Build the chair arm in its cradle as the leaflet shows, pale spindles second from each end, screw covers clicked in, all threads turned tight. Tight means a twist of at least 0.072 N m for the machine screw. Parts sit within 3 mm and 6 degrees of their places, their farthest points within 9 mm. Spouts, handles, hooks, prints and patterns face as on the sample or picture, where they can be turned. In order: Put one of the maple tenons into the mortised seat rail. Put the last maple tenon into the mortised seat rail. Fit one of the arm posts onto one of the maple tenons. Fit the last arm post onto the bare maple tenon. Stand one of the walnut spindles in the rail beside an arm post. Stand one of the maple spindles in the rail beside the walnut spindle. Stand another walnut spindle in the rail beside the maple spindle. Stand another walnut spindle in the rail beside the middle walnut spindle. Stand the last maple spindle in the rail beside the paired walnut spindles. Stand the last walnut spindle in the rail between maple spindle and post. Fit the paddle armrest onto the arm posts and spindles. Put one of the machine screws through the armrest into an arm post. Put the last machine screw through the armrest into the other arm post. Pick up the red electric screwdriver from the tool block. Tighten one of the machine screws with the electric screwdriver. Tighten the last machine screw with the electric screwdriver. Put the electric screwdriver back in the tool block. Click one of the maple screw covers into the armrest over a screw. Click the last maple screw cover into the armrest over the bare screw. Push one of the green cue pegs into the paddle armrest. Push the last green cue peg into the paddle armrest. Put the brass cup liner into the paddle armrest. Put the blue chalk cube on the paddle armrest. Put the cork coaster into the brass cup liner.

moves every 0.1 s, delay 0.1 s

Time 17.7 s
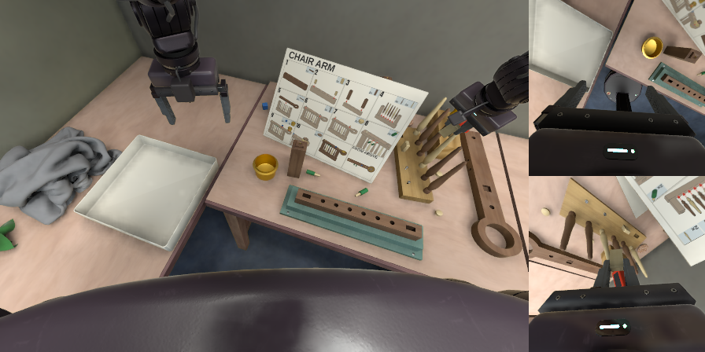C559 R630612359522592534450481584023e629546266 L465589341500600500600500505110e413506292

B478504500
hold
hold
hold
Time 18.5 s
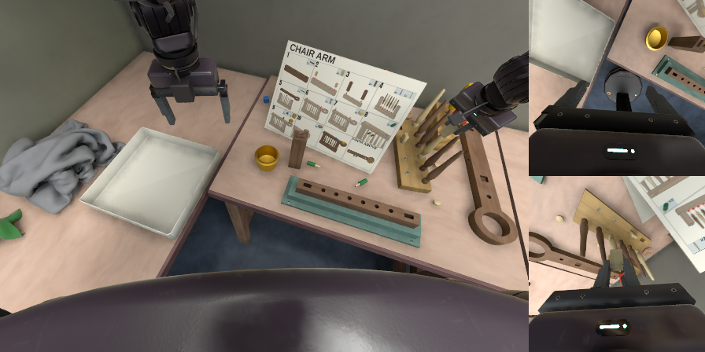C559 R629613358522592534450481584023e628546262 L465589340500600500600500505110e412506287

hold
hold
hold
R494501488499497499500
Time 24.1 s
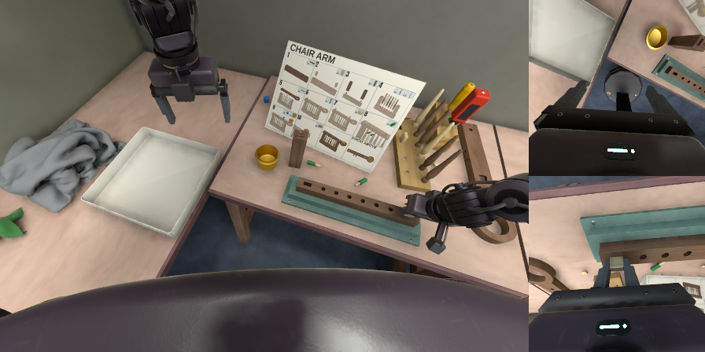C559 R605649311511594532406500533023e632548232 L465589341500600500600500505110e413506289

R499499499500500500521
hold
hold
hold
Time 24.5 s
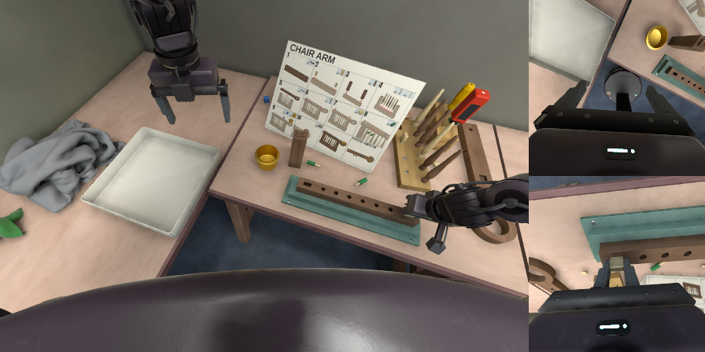C559 R605649311511594532406500533028e631548231 L465589341500600500600500505110e413506289

hold
hold
R499492498
R498479497
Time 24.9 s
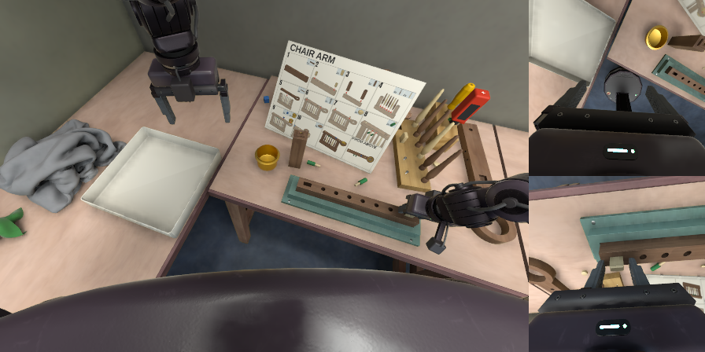C559 R605649311511594532406500533044e631548231 L465589341500600500600500505110e413506289

R494470500499496502500
R488470506498490504500e500504498
R485475511497485505500
R483480515496483506500
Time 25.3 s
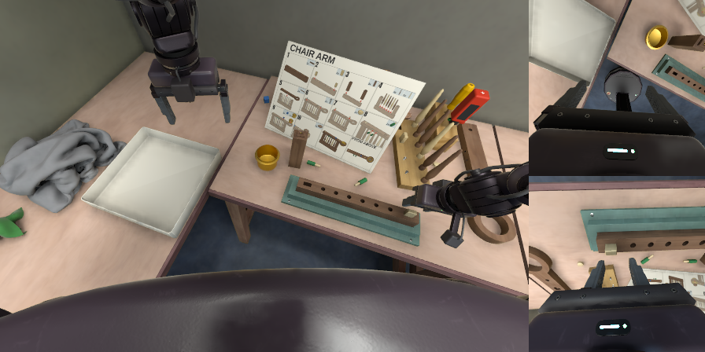C559 R602637313504595531403497523044e631549228 L465589341500600500600500505110e413506289

R482484515496483506500
R482487515496484505500
R482489514495484505500
R482490514495483505500
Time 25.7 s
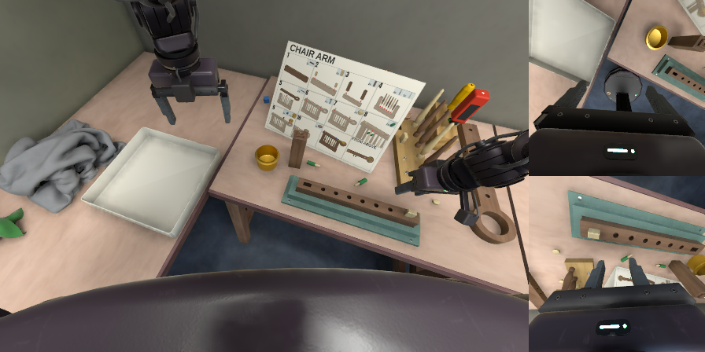C559 R594631320489597523401489498044e632549236 L465589341500600500600500505110e413506289

R482491515495483504500
R482493514495483504500
R484495513496485503500
R487496509496489502500
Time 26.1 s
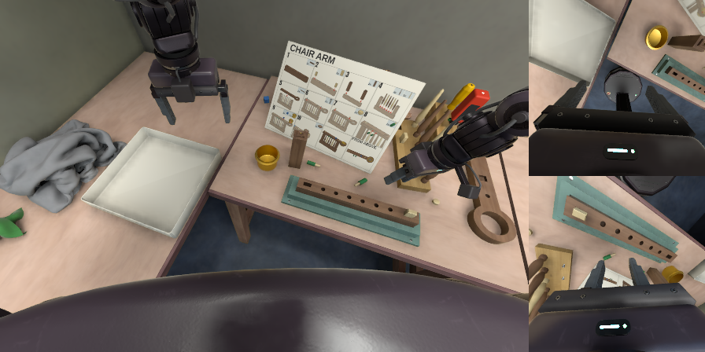C559 R587628326478597511405482474044e631548250 L465589341500600500600500505110e413506288

R491497505497493501500
hold
hold
hold
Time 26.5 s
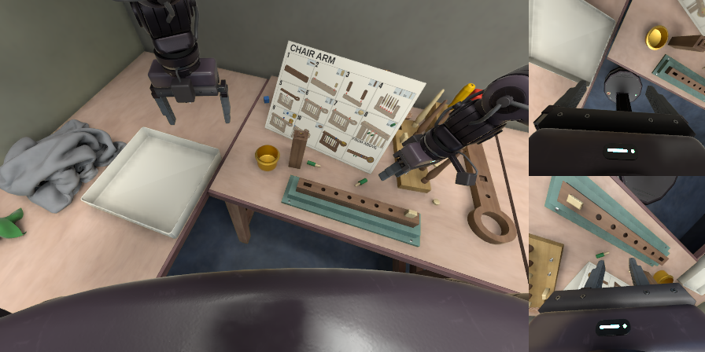C559 R584627329476597506408479466044e630548257 L465589341500600500600500505110e413506288

hold
hold
B504497500
B511490499
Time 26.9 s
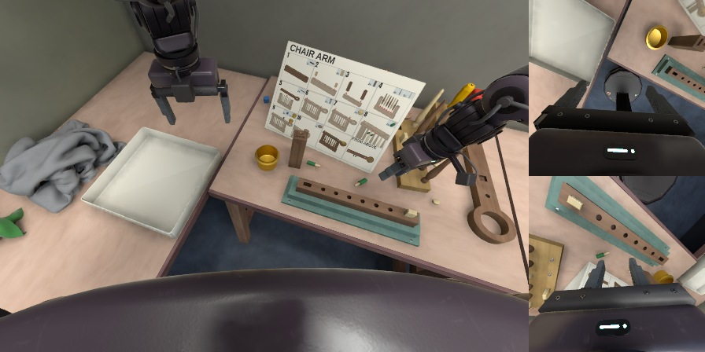C559 R584627329476597506408479466044e630548258 L465589341500600500600500505110e413506288

B520483499
B527476499
B533471499
B539466498
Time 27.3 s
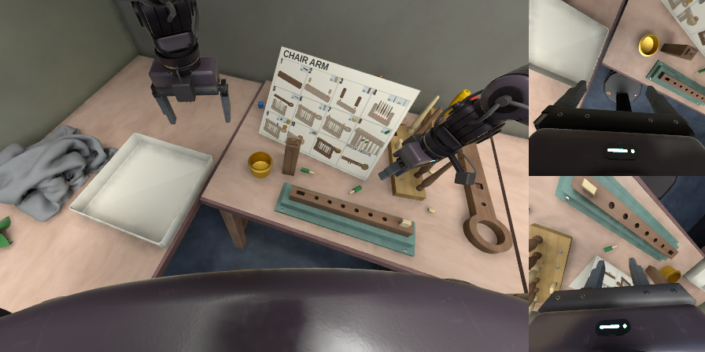C559 R585627330476597506408480466044e629548257 L465589342500600500600500505110e412506288

B543463498
B545461498
B546460498
B546459497
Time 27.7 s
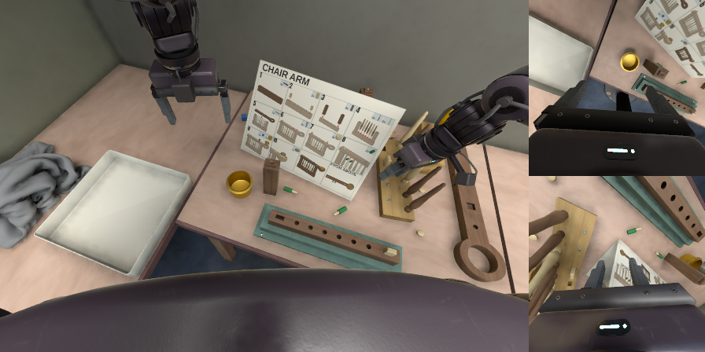C559 R584627329476597506408479467044e628548255 L465589341500600500600500505110e411506286

B545461498
B542464498
B538467498
B532472498
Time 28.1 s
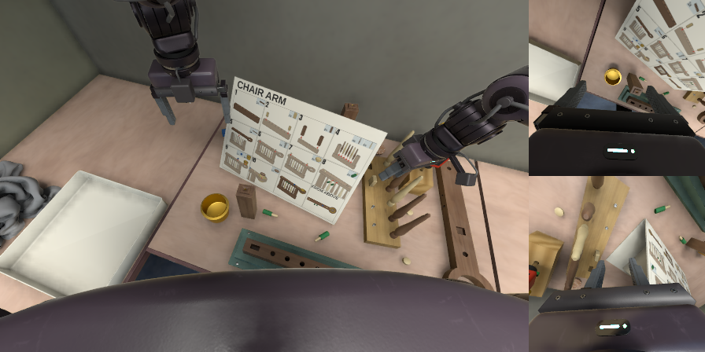C559 R584628328476597506408479467044e628548255 L465589340500600500600500505110e410506285

B526477499
B519484499
B511490500
hold
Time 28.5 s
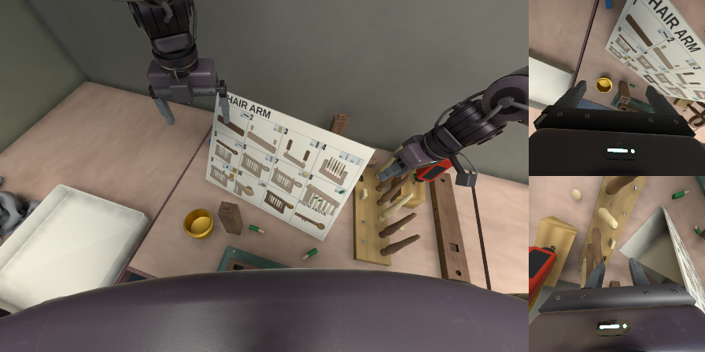C559 R583627328476597506408479466044e629548256 L464589340500600500600500505110e411506286

hold
hold
hold
hold
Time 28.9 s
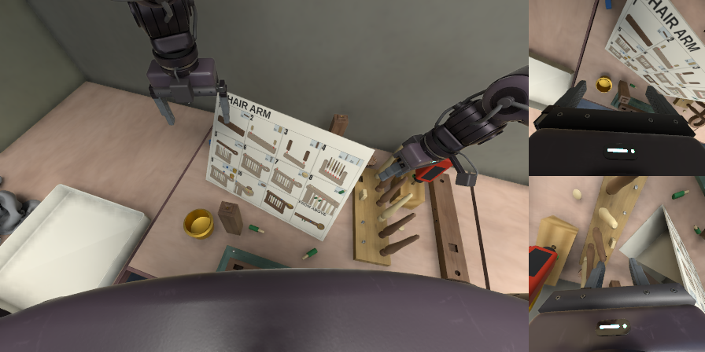C559 R584627329476597506408480466044e631548258 L465589341500600500600500505110e413506289

hold
hold
hold
hold
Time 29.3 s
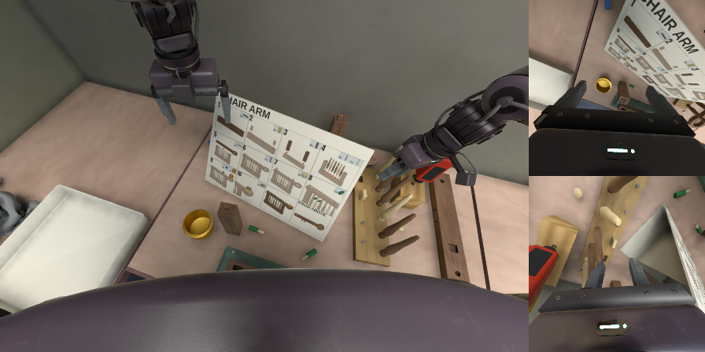C559 R584628329476597506408479467044e630548257 L465589341500600500600500505110e413506288

hold
hold
hold
hold
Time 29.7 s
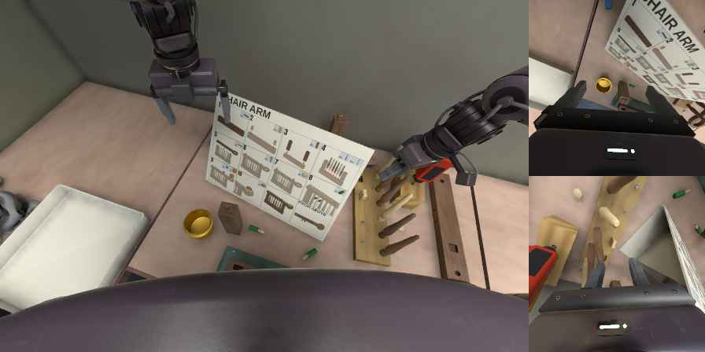C559 R584627329476597506408479467044e630548258 L465589341500600500600500505110e413506288

hold
hold
hold
hold
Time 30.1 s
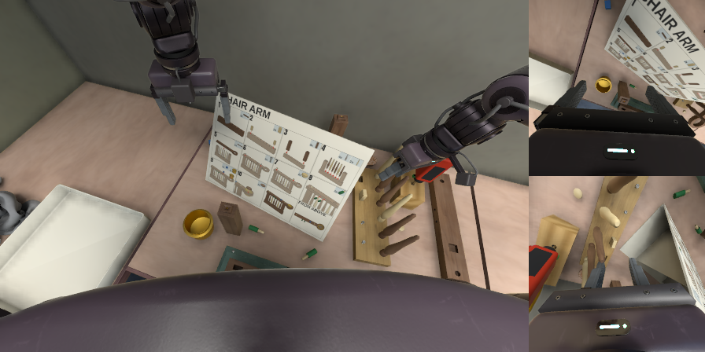C559 R584627329476597506408479467044e630548258 L465589341500600500600500505110e413506288

hold
hold
hold
hold
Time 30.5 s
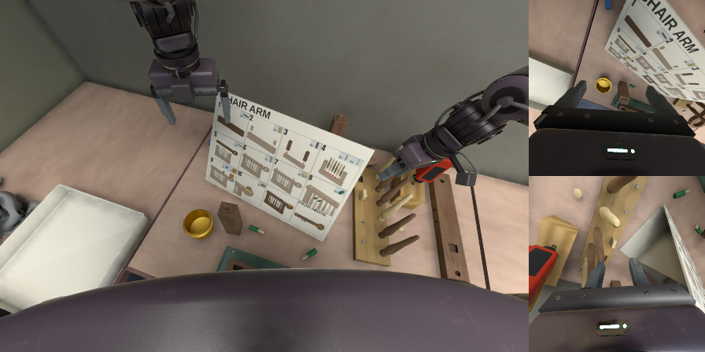C559 R584627329476597506408479467044e630548257 L465589341500600500600500505110e413506288

R492502505500496499500
R484504512499491499500
R483507518498486499500
R485509519497484498500
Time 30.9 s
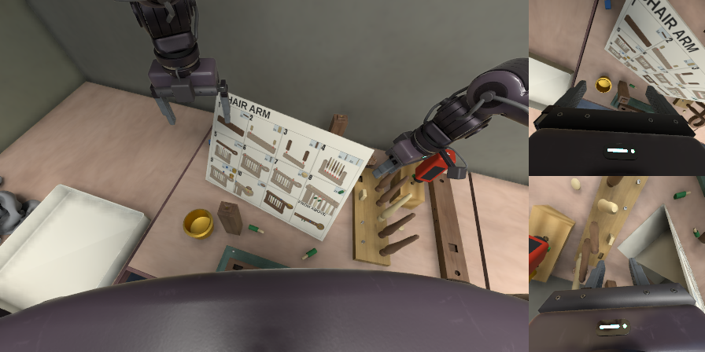C559 R580629333476597503411480458044e628548263 L465589341500600500600500505110e413506289

R489511517497483497500
R493511514498483497500e482497534
R495511510498483497500e482492531
R496511508498483496500e480490530
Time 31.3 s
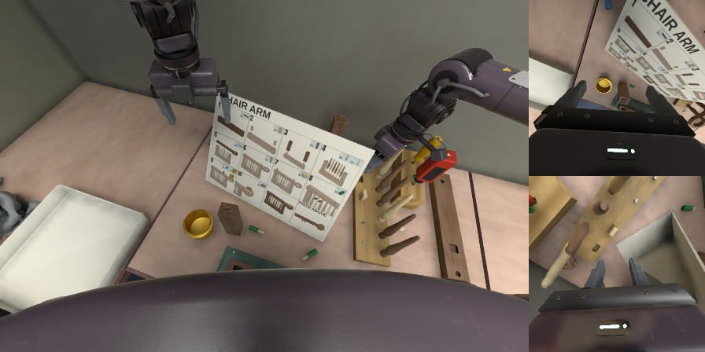C559 R576634340481598493425481437044e621547278 L465589340500600500600500505110e413506288

R497511506499483496500e482493525
R498511503499483496500e483497521 L499500499
R499511498499483496500
R500511495499483496500
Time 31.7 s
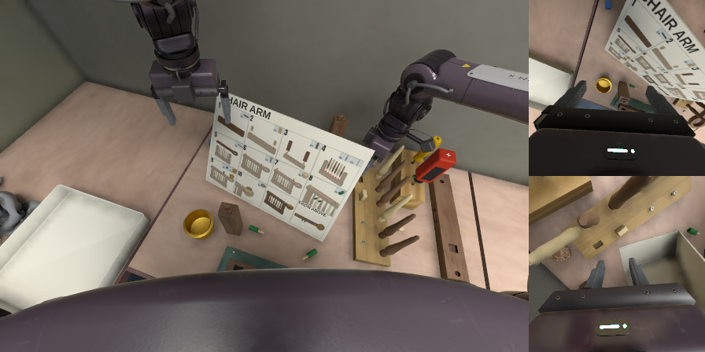C559 R575640342489598486443483420044e614544289 L465590340500600500600500505110e413506288

R502511490499483496500
R502511487499483496500
R504511483500483496500
R505511481500483497500
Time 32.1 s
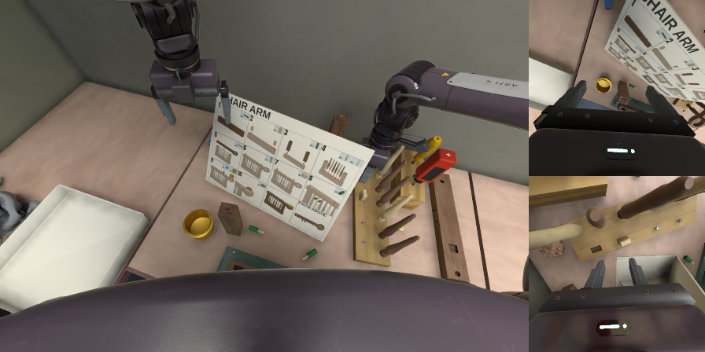C559 R577645338500599483465484408044e611545292 L465590340500600500600500505110e413506288

R505509482500486497500
R504506485500491498500
R502502491500495499500
hold
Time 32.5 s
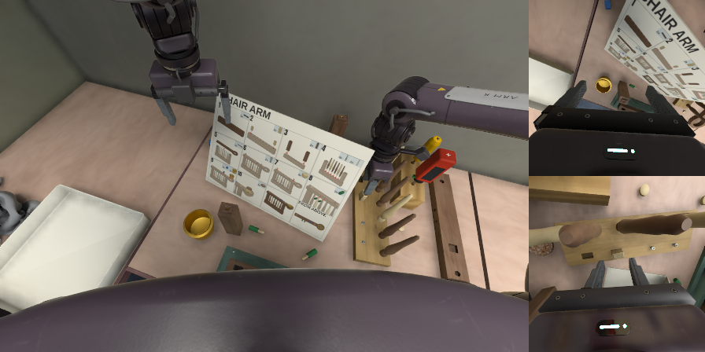C559 R579649332506598484482485403044e613546290 L465590340500600500600500505110e413506288

hold
R501510499500497499500
R502521498500494499500
R502524496500495500500
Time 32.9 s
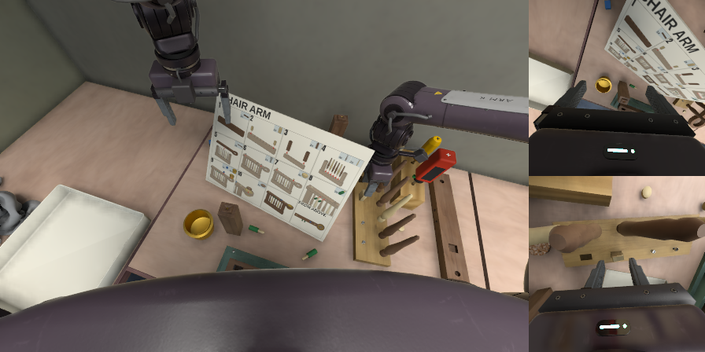C559 R579652331508598484486485402044e612546291 L465590341500600500600500505110e413506288

R501520496
R501511497501499500500
hold
hold
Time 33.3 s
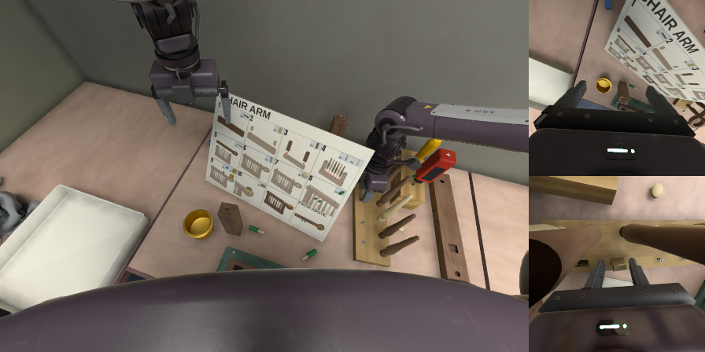C559 R580660330508598485489485402044e611550292 L465590340500600500600500505110e413506288

hold
R499499499500500500460
R499499499500500500460
R499499499500500500460
hold
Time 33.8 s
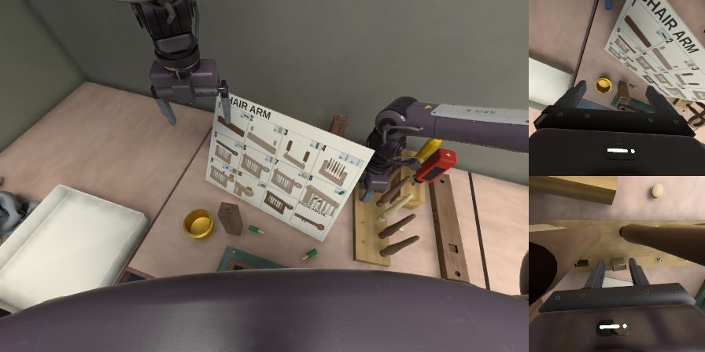C559 R580660330508598485489485402043e611550292 L465590340500600500600500505110e413506288

R499499499500500500465
hold
R499497499
R499486499
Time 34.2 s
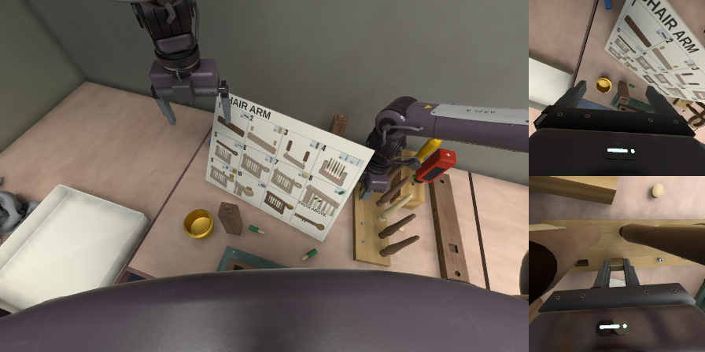C559 R580660331508598485489485402023e611550292 L465590340500600500600500505110e413506288

R500475498500501500500e502487498 Le502502502
R500468496499506500500
R500467494498512501500
R500471492497516501500
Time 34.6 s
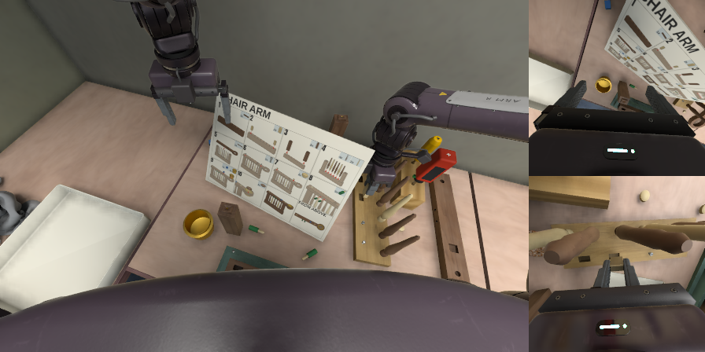C559 R580648330506598483483485403023e613545289 L465589340500600500600500505110e413506288

R499476491497518501500e504491494
R496478490498518501500e506489492
R494478487499518501500e506492490
R490479484499519501500e507492488
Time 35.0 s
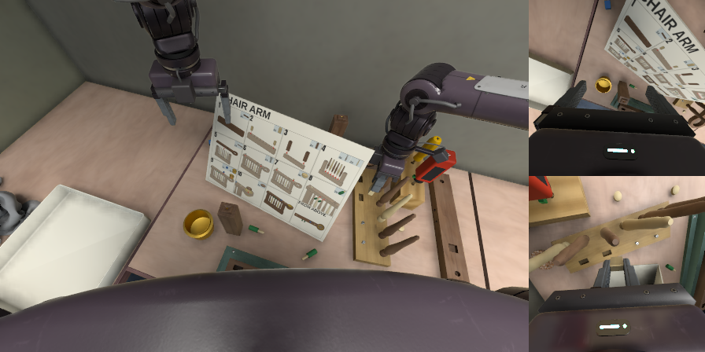C559 R579638326499598479458481411023e617541285 L465590341500600500600500505110e413506288

R487480481499519500500e506492489
R480481478499518500500e507495489
R474483473500518499500e507498489
R467486469500517498500e502499495
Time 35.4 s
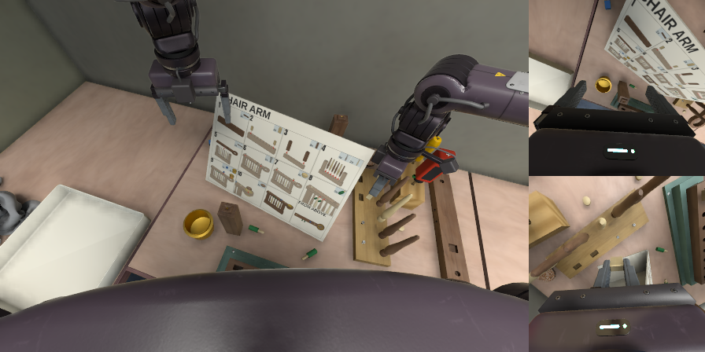C559 R573630317493598480435480427023e621538278 L465589341500600500600500505110e413506288

R462490466500516497500e498498502
R458493466501515496500
R455496468501515496500e487492520
R454499470501516497500e481487526
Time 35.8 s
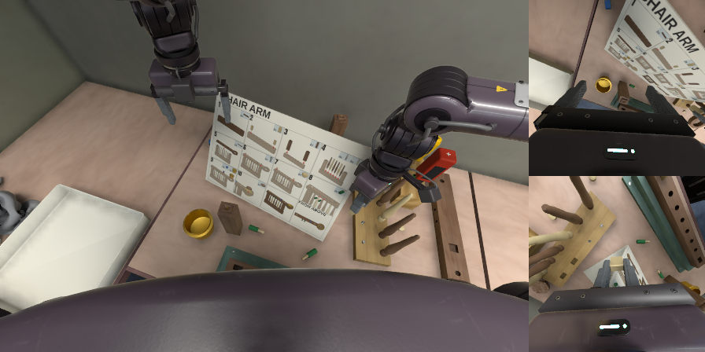C559 R556626303494598483418485444023e621537278 L465589341500600500600500505110e413506289

R453501473501517497500e475488532
R452504476501518498500
R450506479501518498500
R450508481501519498500
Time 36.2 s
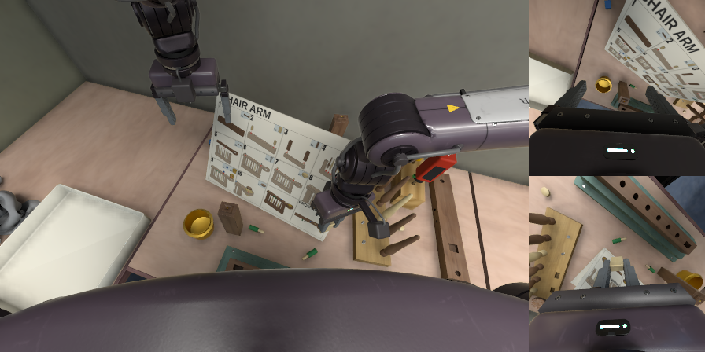C559 R535627292494599486406490467023e610533291 L465589341500600500600500505110e413506289

R450509482502519498500
R450509483502519498500e442507533
R450509484501519498500e439508527
R450509483501519498500e438511521
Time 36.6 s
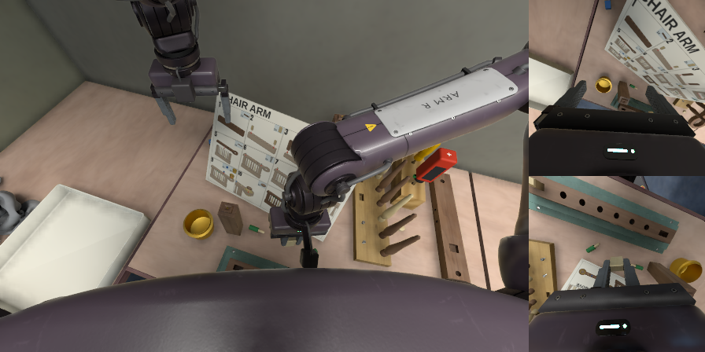C559 R513631284495599490400494494023e586535308 L465589341500600500600500505110e413506288

R450508482500518498500e438514514
R451506480499518497500e440514508
R454506481499517497500e444513502
R467510485500512498500
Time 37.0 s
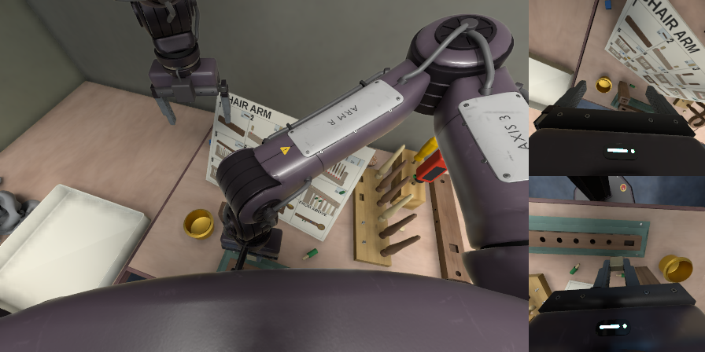C559 R492634276497600491402499522023e558541315 L465589341500600500600500505110e414506288

R481513490500507499500
R493509496500504500500
hold
hold
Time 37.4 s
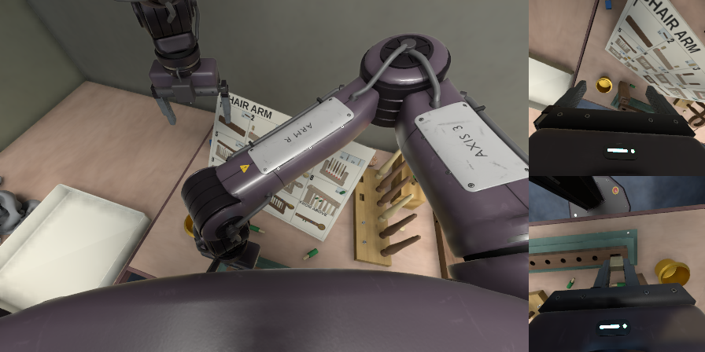C559 R484639273497600491405500532023e545546314 L466589341500600500600500505110e414506289

hold
hold
hold
hold
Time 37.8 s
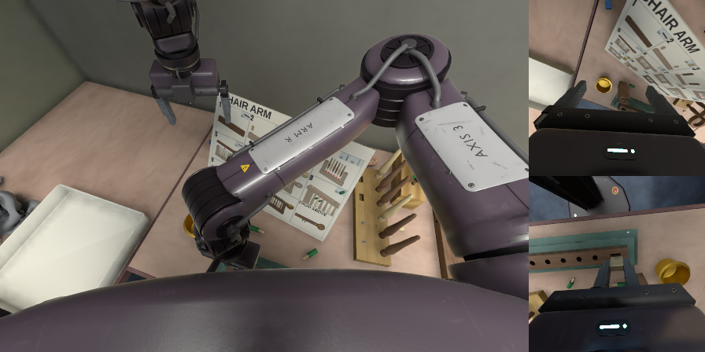C559 R484639273497600491405500532023e545546314 L466589341500600500600500505110e414506288

R502500499
R503500499
hold
hold
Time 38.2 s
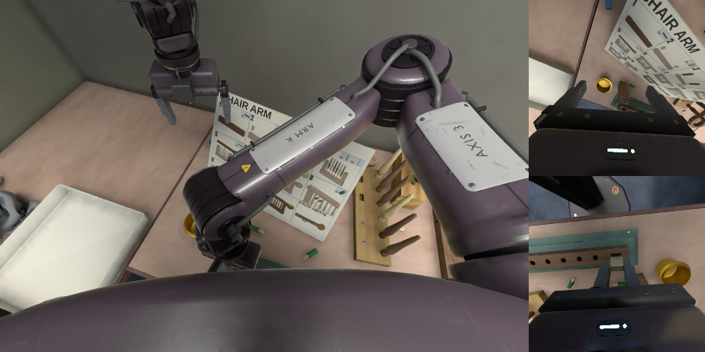C559 R484639273497600491405500532023e545546314 L465589341500600500600500505110e414506288

hold
R502507498
R503514498499499501500
R502514499
R501511500
